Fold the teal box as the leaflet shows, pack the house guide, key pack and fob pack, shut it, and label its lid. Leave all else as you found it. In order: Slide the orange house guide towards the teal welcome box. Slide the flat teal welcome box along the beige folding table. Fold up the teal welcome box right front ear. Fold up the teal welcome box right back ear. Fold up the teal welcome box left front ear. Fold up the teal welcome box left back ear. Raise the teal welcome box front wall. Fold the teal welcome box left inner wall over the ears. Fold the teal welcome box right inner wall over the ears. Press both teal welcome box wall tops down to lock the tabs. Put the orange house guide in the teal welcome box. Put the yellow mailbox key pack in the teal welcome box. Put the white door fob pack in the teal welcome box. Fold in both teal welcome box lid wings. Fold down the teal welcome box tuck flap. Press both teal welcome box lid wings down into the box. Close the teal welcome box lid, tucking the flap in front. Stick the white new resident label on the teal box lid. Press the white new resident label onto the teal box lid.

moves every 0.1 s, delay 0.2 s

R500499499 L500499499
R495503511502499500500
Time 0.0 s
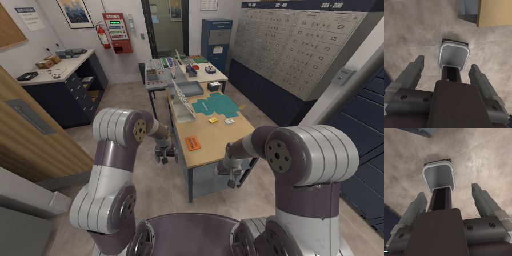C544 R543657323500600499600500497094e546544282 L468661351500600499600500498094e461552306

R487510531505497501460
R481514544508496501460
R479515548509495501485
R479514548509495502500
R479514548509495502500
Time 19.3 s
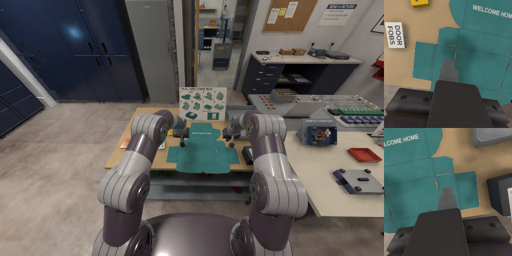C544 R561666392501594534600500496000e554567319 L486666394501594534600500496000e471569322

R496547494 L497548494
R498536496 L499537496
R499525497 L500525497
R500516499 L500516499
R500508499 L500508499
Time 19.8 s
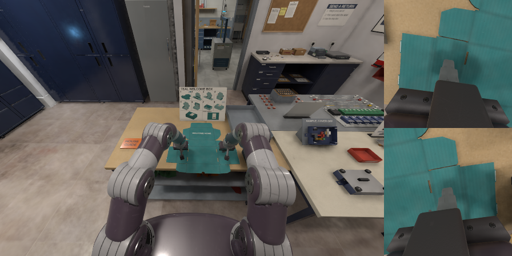C544 R559693389501594534600500496000e554583326 L484693391501594534600500496000e472585329

R499504496 L499506495499500500500
R496505480494500500500 L496507479494500500500
R491505461489499500500 L490507460489500500500
R479506452486499500500 L478508450486499501500
R466506456486500501500 L465508453485499501500
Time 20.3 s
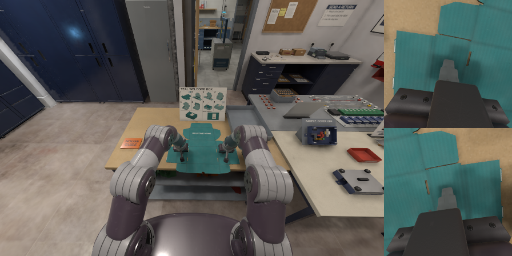C544 R559696389502594535600500496000e554585328 L484696392502594534600500496000e472586330

R456506468486500501500 L456508466486500501500
R454506479488499500500 L454508477488500500500
R469506489492499500500 L468508487492499500500
R488502494 L486504493
R497488496498500501500 L496490495497500501500
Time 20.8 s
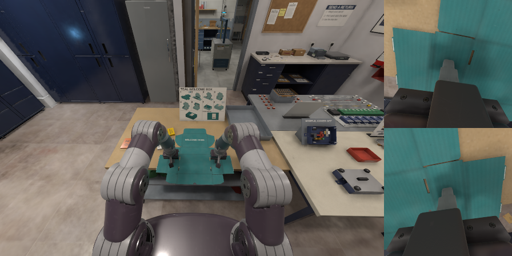C544 R542697371501599512600500497000e543581327 L467697373501599513600499497000e462580330

R500474494498500502500 L499476496497503502540
R506477483497500509500 L509476495498518502540
R515493468497499516500 L520489491497533503540
R520504462498499520500 L526499491497541504540
R521506462498499521500 L527501492497543504538
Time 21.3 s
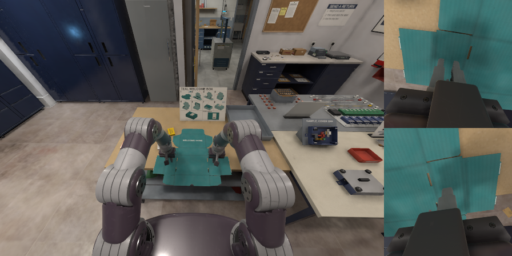C544 R539690367498600507600502497000e545575322 L465691370500600507600500493018e461575326

R519505463498499521500 L526501492497543503500
R518505462498499521500 L525500492497542503500
R517505461498499521500 L525500491497542503500
R516505464498499519500 L525500491497542503500
R510503477499499512500 L525500491497542503500
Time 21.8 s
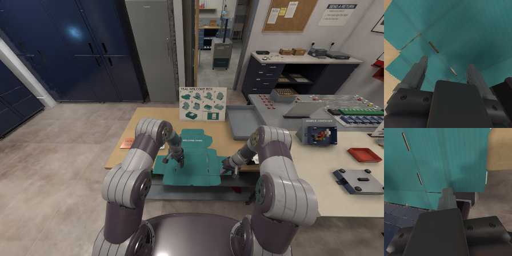C544 R549693346459591504591541498000e564577315 L479690366497600502562503421080e470576326

L523501492497539503500
L513500495499525501500
L503500498
R499499499
hold
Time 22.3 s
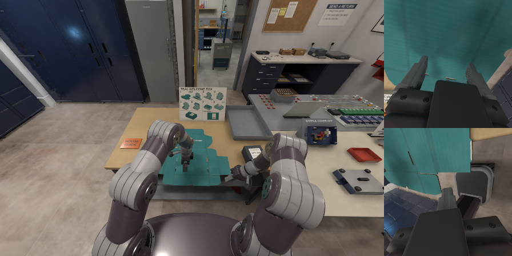C544 R553694337442582502582558498000e574582312 L490691362493600500498500400080e478577324

L500499499
L500499499500500500500
hold
R499500500
hold
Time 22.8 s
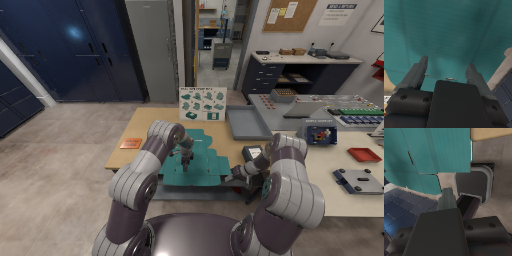C544 R553694337443582502582557498000e575582312 L491691362493600500497500400080e479577324

hold
hold
R500504500507500500500 L501510502
R500508501514500500500 L502519505
R501510501517500500500 L501520503
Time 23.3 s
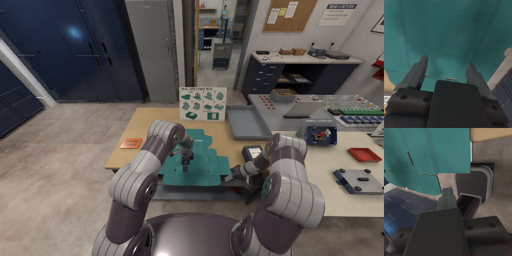C544 R553694337443582503582557499000e575582313 L491691362493600500497500400080e479577324

R499512502516500499500 L500513501501500500500
R490522505510501499500 L499506499507500500500
R480531508 L498506500514500500500
R479523507 L498505500517500500500
R483508503 L499505500516500500500
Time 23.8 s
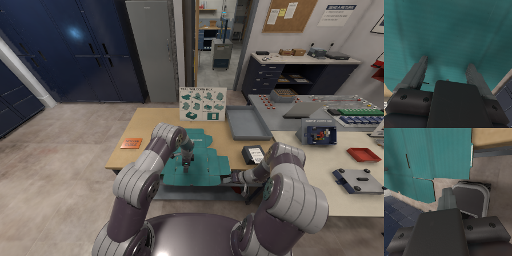C544 R552701339443579522582556512000e575589310 L491697365493600504497504400080e480582327

R489493499 L500506499510500499500
R494483497
R492477496
R486474495
R479475495
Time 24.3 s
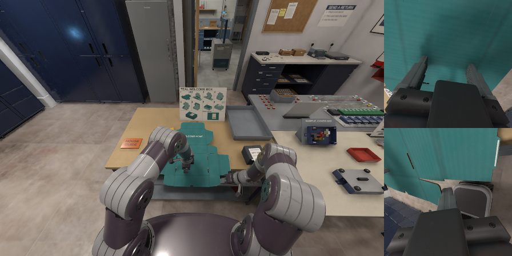C544 R545703339444580523583555511000e571591311 L491696364494597525497525403080e480579320

R474478495 L499508501500500500500
R471484497500499501500
R469491499
R469498501500500498500
R469504502500501495500
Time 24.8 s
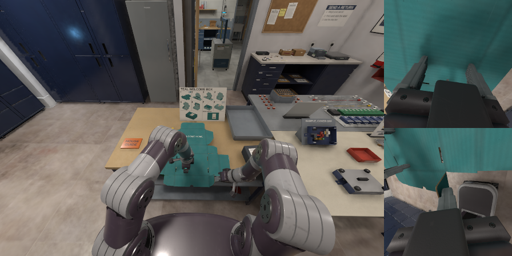C544 R534692337444580523583555512000e562580306 L491696364495597525497524403080e480579320

R470509504500502492500
R472514505500503490500
R478516505500503490500
R485515504500502491500
R493510503500501495500
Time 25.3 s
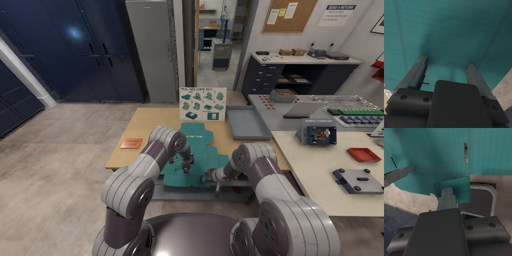C544 R519697339456586524590543508000e547581304 L492696364495597524497524403080e481579320

R498504502500501498500
R499502502500501499500
R500500501
R507491498499499501500
R517480496499499503500
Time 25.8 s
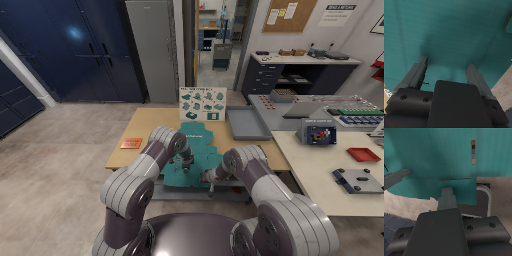C544 R516700340463590525593536506000e541583304 L491696364495597525497525403080e480579320

R522474494500499503500
R523474493500499504500
R525475494500498504500
R527476495500498505500
R528476494500498506500
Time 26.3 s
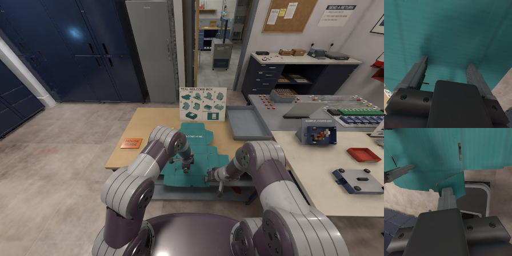C544 R525689337458588524591541508000e548574301 L492696364495597525497525403080e480579320

R528478498499499506500
R524488519499499504500
R520499541499499503500
R518506553499499502500
R518506555500500502500
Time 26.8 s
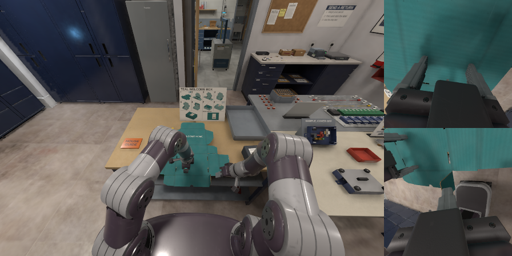C543 R537679338450583524587549510000e559567301 L492696365495597525497525403080e480579321

R518505555501500502500
R518505554501500502500
R519505554501500502500
R519505555501500502500
R518505555501500502500
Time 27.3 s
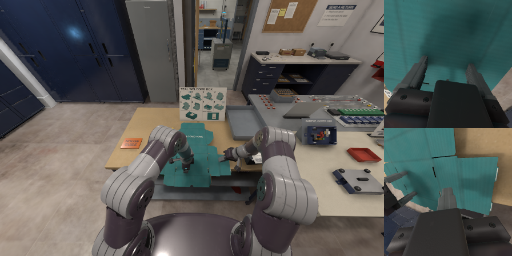C544 R548683368446581522584553511000e566578317 L491696364495597524497524403080e480579320

R517505551501500502500
R512503531
R505501511
hold
R500499500
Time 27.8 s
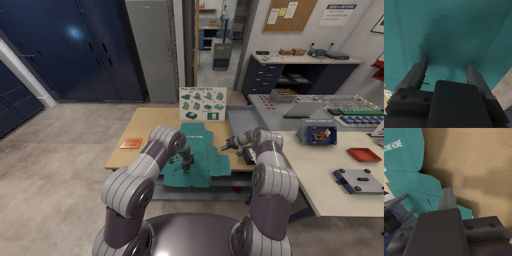C544 R555686390443579522582556512000e571594328 L491696363495597524497524403080e480579320

hold
hold
R500500501
R500500501
R500500501
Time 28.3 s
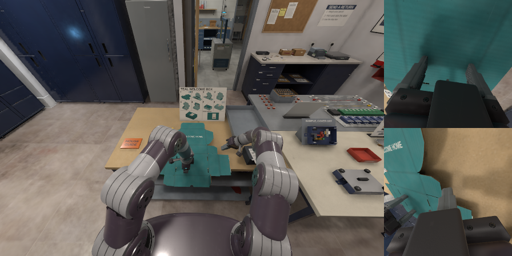C544 R556685391443579522582555512000e571594329 L491696364495597524497524403080e480579320

hold
hold
R488516504
R478530508
R478525507
R484508503
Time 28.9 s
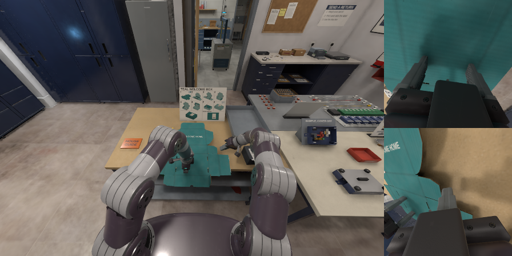C544 R553690392443579522582555512000e571596330 L491696364495597524497524403080e480579320

R491493498
R494483495
R491477494
R486475493
R479476493
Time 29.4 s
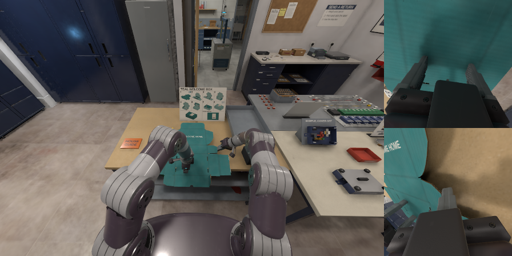C544 R547689392444579523583555512000e567598331 L491696364494597524497524403080e480579320

R474478495
R471484497
R470491499
R469499500499500498500
R469505502499501495500
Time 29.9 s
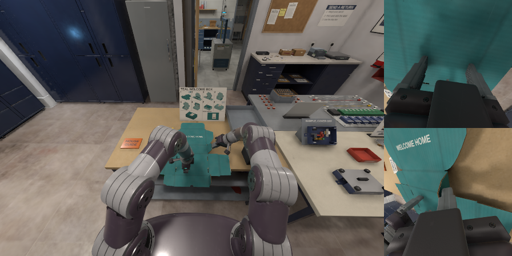C544 R535679390444580523583555512000e560586328 L491696364495597524497524403080e480579320

R470510503500502492500
R472514504500503490500
R478516505500503490500
R485516505500502491500
R492510503500502494500
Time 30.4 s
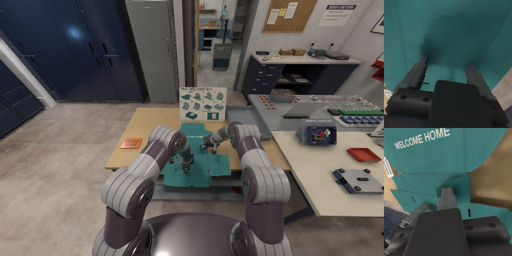C544 R520683391455586523589544509000e548585329 L492696364495597524497524403080e481579320

R497504501500501497500
R499502500
R501500500
R508490497500500501500
R517480494500500502500
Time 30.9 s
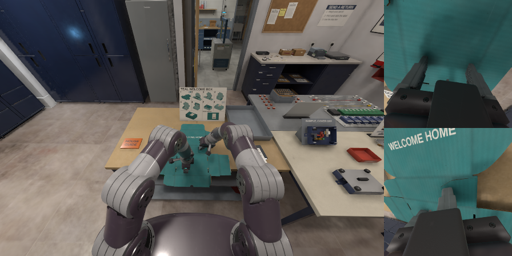C544 R518687393463590524593537507000e543587330 L492696364495597524497524403080e480579320

R522474493500499503500
R523474493500499504500
R525474494500499505500
R526475494500498505500 L499508501500500501500
R527476494499498505500 L499509501494500502500
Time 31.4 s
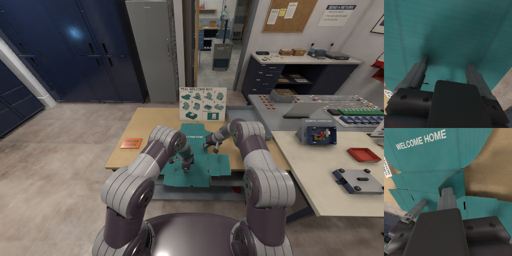C544 R527676389458587524591541508000e549579326 L492696364495597524497524403080e480579320

R525479492500496504500 L498510502487500502500
R514492485501485498500 L498511502484500502500
R500507476502474490500e497495501 L498508502486500501500e501513511
R492515471503468485500 L498494502493499501500
R490516470503467484500 L495480500498496500500
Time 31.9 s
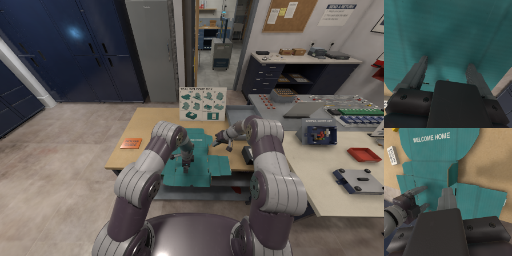C544 R537668383453586518587543522000e557573321 L491697363494600504496503400080e480580326

R482514471503466485500 L482481491497483495500
R472511474503466485500 L467493481492468489460
R465511476503467485500 L458501478489460486460
R465512479503468485540 L457503478488458485460
R471519485504467485540 L458503478488458485460
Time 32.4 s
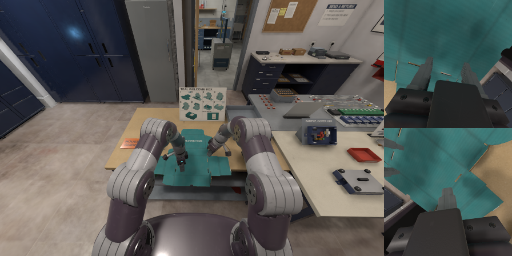C544 R527676369473596500566518573000e546571320 L482692359505599490527489404045e472577327

R478525492504467485540 L459504477488458486500
R481528496503467485540 L460503477488459486500
R482527497503469486500 L459503477488459486500
R488517497503481492500 L459503477488458486500
R496506498502493497500 L462503478489461487500
